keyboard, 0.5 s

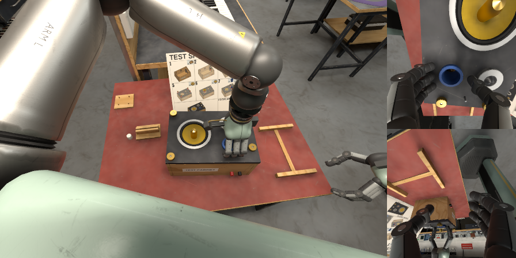R 429 509 147, -57 82 7, -12 0 -99, 70, tips 0 -45 145, 23 44 147, 0 43 147, -23 43 147. L 121 504 265, 0 100 0, -5 0 100, 65, tips 0 41 145, 23 -40 146, 0 -42 147, -23 -38 146. Base. Camera 1472, 0 85 53, 100 0 0

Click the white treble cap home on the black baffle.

L> r3 x2 thumb 0 -1 -1 middle 0 2 0 ring 0 0 1
